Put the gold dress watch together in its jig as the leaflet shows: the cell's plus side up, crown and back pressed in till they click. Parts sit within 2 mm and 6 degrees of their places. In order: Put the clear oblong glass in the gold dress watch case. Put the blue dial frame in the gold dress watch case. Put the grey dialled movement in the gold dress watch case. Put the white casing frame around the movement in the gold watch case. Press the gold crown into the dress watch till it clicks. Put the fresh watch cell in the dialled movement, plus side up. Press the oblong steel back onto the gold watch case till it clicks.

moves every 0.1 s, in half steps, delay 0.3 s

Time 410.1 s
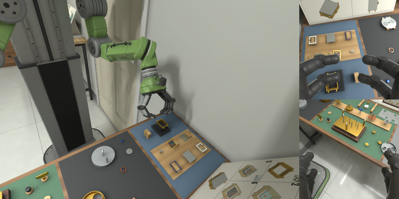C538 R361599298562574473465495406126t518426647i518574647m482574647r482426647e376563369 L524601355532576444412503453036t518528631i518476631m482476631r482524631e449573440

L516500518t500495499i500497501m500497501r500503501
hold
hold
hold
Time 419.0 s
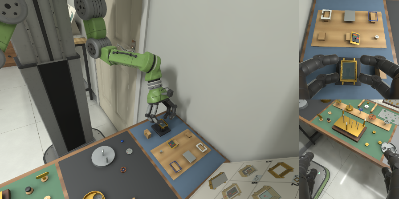C538 R361599298562574473465495406126t518426647i518574647m482574647r482426647e376563369 L531619366535581453420500441034t518525631i518475631m482475631r482525630e448575441

hold
hold
L506498474t500498500i500501500m500501500r500499500
L513496445497500497500t500495498i500505498m500505498r500495498
L518498421493502495500t500498500i500501500m500501500r500499500
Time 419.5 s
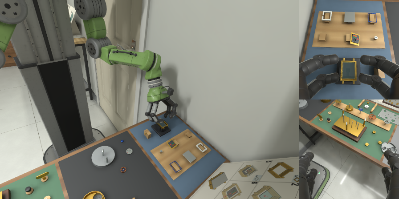C538 R361599298562574473465495406126t518426647i518574647m482574647r482426647e376563369 L531618366534581453420500441034t518525631i518475631m482475631r482525630e448574441

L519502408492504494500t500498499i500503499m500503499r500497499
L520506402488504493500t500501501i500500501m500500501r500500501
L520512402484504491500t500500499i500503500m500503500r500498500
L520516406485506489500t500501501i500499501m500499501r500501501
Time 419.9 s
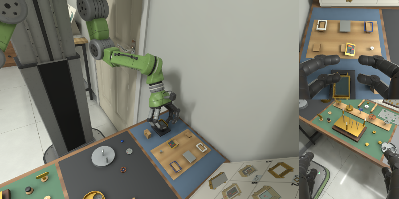C538 R361599298562574473465495406126t518426647i518574647m482574647r482426647e376563369 L534617355536580451419500441028t518522630i518478630m482478630r482522629e454575436

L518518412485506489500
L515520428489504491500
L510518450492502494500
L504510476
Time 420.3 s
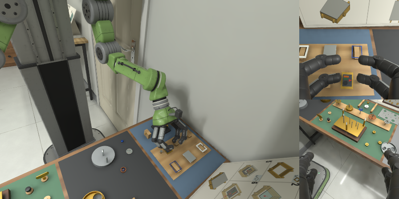C538 R361599298562574473465495406126t518426647i518574647m482574647r482426647e376563369 L538620333539572443417500444027t518522630i518479630m482479630r482522630e462574426

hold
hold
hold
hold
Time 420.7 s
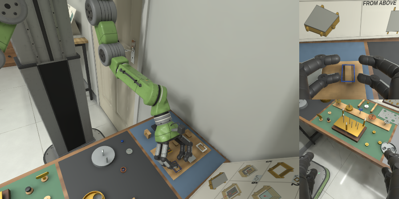C538 R361599298562574473465495406126t518426647i518574647m482574647r482426647e376563369 L541623320541567438416500445029t518523631i518477631m482477631r482523630e467573419

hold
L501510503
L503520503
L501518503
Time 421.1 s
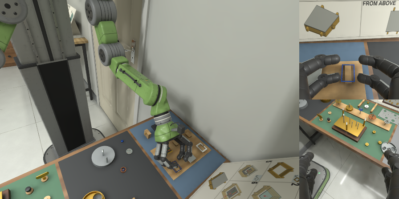C538 R361599298562574473465495406126t518426647i518574647m482574647r482426647e376563369 L541623321541567438416500445030t518523631i518477631m482477631r482523630e467573419

L498510504
hold
hold
Lt500497500i500503500m500503500r500497500
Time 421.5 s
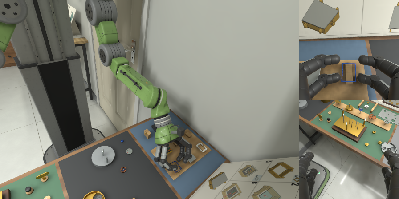C538 R361599298562574473465495406126t518426647i518574647m482574647r482426647e376563369 L541627321540567438416500445030t518523631i518477631m482477631r482523630e467573419

Lt500494500i500505500m500505500r500495500
Li500505500m500505500
Lt500500499i500502499m500501499r500499499
Lt500499498i500504498m500504498r500496498
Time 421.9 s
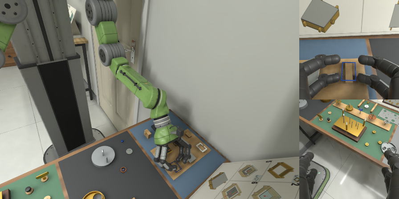C538 R361599298562574473465495406126t518426647i518574647m482574647r482426647e376563369 L541627321541567438416500445027t518521631i518478631m482479631r482521630e467573419

Lm500505497r500495497
Lt500498499i500504498m500506498
Li500502499
hold
hold
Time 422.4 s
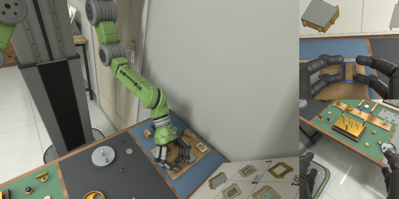C538 R361599298562574473465495406126t518426647i518574647m482574647r482426647e376563369 L541627321541567438416500445018t518517629i518484629m482481630r482519630e467573419

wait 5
L500498504
hold
L499498502
hold
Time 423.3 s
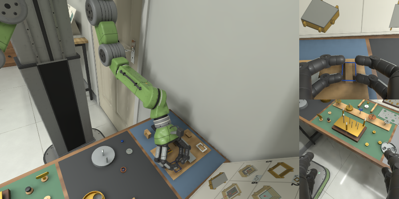C538 R361599298562574473465495406126t518426647i518574647m482574647r482426647e376563369 L541627321541567438416500445015t518516629i518486628m482481631r482519630e467573419

Li500499501m500504498r500496499
L499494502i500500501m500505497r500495498
L500488504i500501500
L497478512
L494470526502500501500r500494498
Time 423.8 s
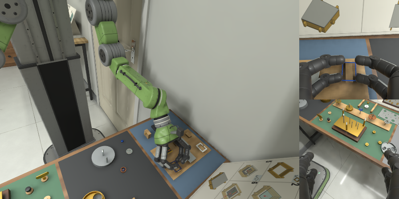C538 R361599298562574473465495406126t518426647i518574647m482574647r482426647e376563369 L541627321541567438416500445015t518516629i518485629m482481631r482519630e467573419

L488464549506498500500
L482466573511498500500
L481472585513498501500
L481480592514498502500
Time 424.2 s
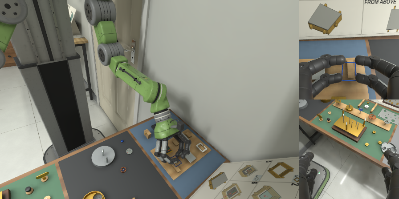C538 R361599298562574473465495406126t518426647i518574647m482574647r482426647e376563369 L540622325541568439416500445014t518516629i518486629m482481630r482519630e466573421

L477486595519496501500
L478492593519496501500
L480498587517496501500
L484502580514498502500
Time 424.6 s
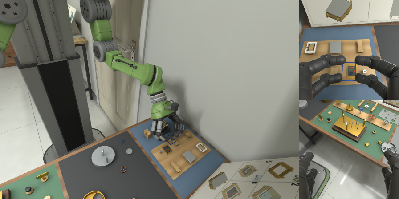C538 R361599298562574473465495406126t518426647i518574647m482574647r482426647e376563369 L536616344541574446417505444014t518516629i518486629m482481630r482519631e458574432

L487508562510498502500
L492512540
L496508520
hold
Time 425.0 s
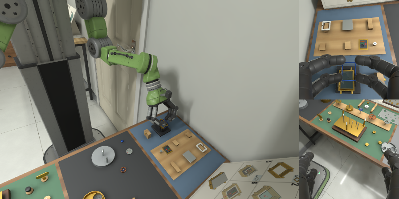C538 R361599298562574473465495406126t518426647i518574647m482574647r482426647e376563369 L532616362541580456418511443014t518516629i518486629m482481630r482519631e449574440

hold
hold
hold
hold
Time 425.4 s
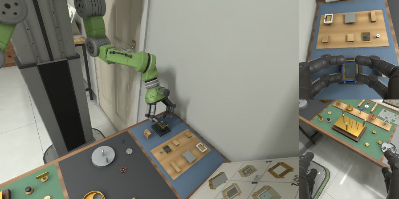C538 R361599298562574473465495406126t518426647i518574647m482574647r482426647e376563369 L531618366541580457419511443014t518516629i518486629m482481630r482519631e446574442

hold
L502504501504502502500
L503508499505504504500
L500508500
L499506502
L497504501499500502500
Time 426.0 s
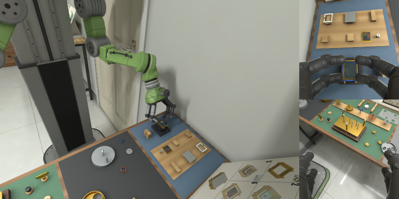C538 R361599298562574473465495406126t518426647i518574647m482574647r482426647e376563369 L531618366541581458418512444014t518516629i518486629m482481630r482519631e447574442

L498500499
L500500500498498506500
L502502501495498513500
L503502503494498515500m500506498
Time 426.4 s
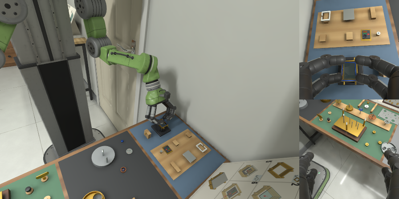C538 R361599298562574473465495406126t518426647i518574647m482574647r482426647e376563369 L531620366539582458417511445014t518516629i518486629m482481630r482519631e448574441

L503502503495496513500
L504504502498498510500
L502502501502500505500
L502500501
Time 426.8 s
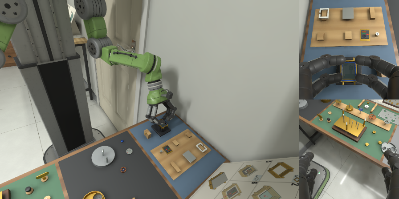C538 R361599298562574473465495406126t518426647i518574647m482574647r482426647e376563369 L531620366533584456418503443014t518516629i518486629m482481630r482519631e449574440

hold
L500500500t500502500i500497500m500503498r500498498
Lt500506501i500492501m500498499r500502499
Lt500508502i500489502m500494500r500506500
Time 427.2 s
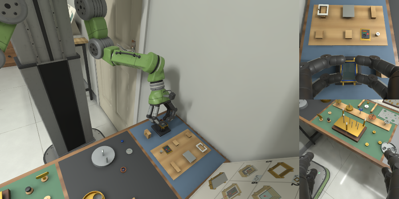C538 R361599298562574473465495406126t518426647i518574647m482574647r482426647e376563369 L532621366530585456418499443014t518516629i518486629m482481631r482519631e451574438

hold
Lt500504501
hold
hold
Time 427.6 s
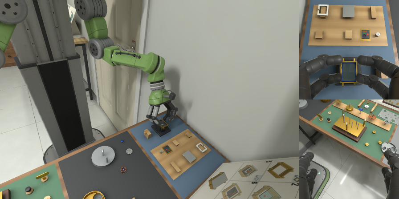C538 R361599298562574473465495406126t518426647i518574647m482574647r482426647e376563369 L532621365530585457418499442026t518522630i518480629m482479630r482521630e451574438

hold
L499494502
L499490502
L499486502
L499484502
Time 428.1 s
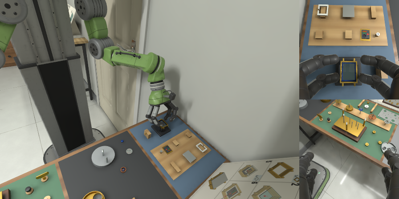C538 R361599298562574473465495406126t518426647i518574647m482574647r482426647e376563369 L532621365530585457418499442034t518526631i518475630m482475630r482525631e451574438

L502488501
hold
hold
hold
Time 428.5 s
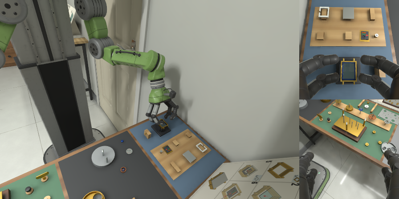C538 R361599298562574473465495406126t518426647i518574647m482574647r482426647e376563369 L531618366530585457418499442035t518526631i518475630m482475630r482525631e451574438

L502498479500502500500t500493499i500505500m500505500r500495500
L506498455498506499500
L510504435496512498500t500495500i500505500m500505500r500495500
L513512423494516498500t500501499i500502499m500501499r500498499
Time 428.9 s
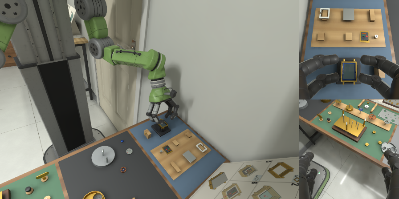C538 R361599298562574473465495406126t518426647i518574647m482574647r482426647e376563369 L532618365529585457418499443034t518525631i518475630m482475630r482525631e452573438

L514522421493520495500t500499499i500504498m500504498r500496498
L511528427493520495500t500502500i500500501m500500501r500500501
L508528445495516496500t500499500i500503500m500503500r500497500
L505524463495510496500t500499501i500499501m500500501r500501501
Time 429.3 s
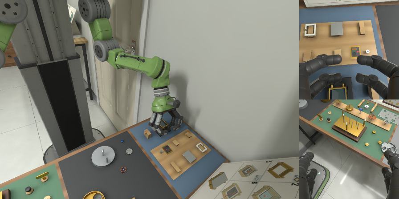C538 R361599298562574473465495406126t518426647i518574647m482574647r482426647e376563369 L534620349526583452413499451024t518520630i518480630m482480630r482520630e459573432

L503512484
L501502498
hold
hold
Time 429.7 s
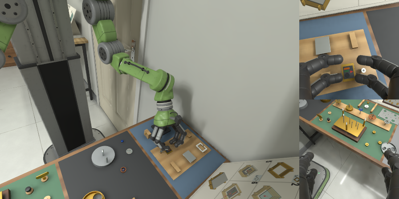C538 R361599298562574473465495406126t518426647i518574647m482574647r482426647e376563369 L536626338523581447408500460021t518519630i518482630m482482630r482518630e465573425

hold
L498510504
L497520507
L498518506
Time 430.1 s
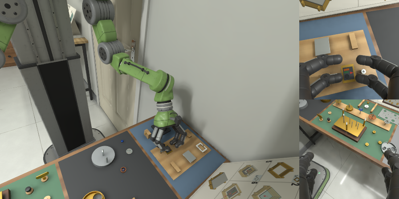C538 R361599298562574473465495406126t518426647i518574647m482574647r482426647e376563369 L536626338524581446408500460022t518519631i518481630m482482630r482519630e465573425

L498508504
L499502502
hold
hold
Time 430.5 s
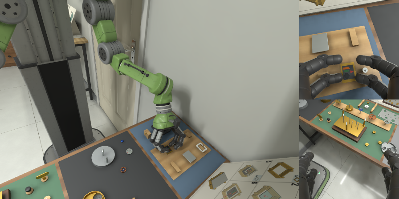C538 R361599298562574473465495406126t518426647i518574647m482574647r482426647e376563369 L536629338524581446408500460022t518519631i518481630m482482630r482519630e465573425

hold
Lt500495500i500505500m500505500r500495500
hold
Lr500495500
Lt500500499i500502499m500502499r500498499
Lt500499498i500503498m500505497r500495497
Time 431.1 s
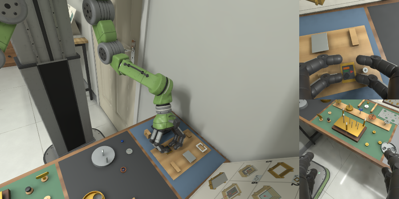C538 R361599298562574473465495406126t518426647i518574647m482574647r482426647e376563369 L536629338524581446408500460020t518518631i518482630m482482630r482518630e465573425

hold
hold
hold
hold
hold
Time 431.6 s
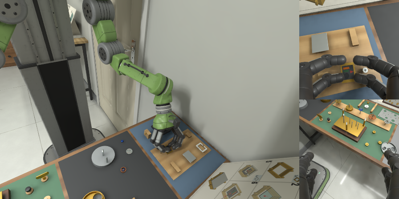C538 R361599298562574473465495406126t518426647i518574647m482574647r482426647e376563369 L536629338524581446408500460009t518513629i518488629m482484631r482516631e465573425

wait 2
L499496502t500501501m500504498r500496498
L498488504t500500501m500505498
L498472510r500495497
L496460524502498501500
L491454553507492499500
L486454579513486495500
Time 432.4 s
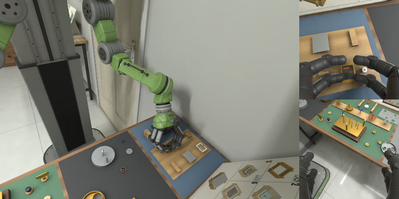C538 R361599298562574473465495406126t518426647i518574647m482574647r482426647e376563369 L536628339524581446408500460010t518514629i518488629m482484631r482516631e465573425

L483464591518482494500
L484480589518482494500t500500499
L488496569513488495500m500505497
L494506545508492497500
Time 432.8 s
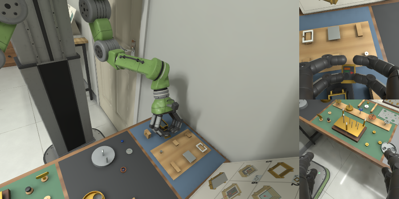C538 R361599298562574473465495406126t518426647i518574647m482574647r482426647e376563369 L534618352529584454412505453009t518513629i518488628m482484631r482516630e459573431

L497508523
hold
hold
hold
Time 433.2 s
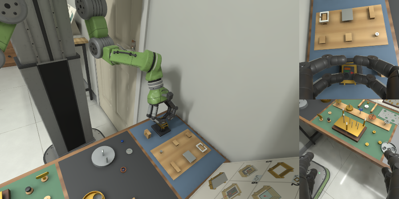C538 R361599298562574473465495406126t518426647i518574647m482574647r482426647e376563369 L531618365535586463416512447009t518513629i518488628m482484631r482516630e452573438

hold
hold
hold
hold
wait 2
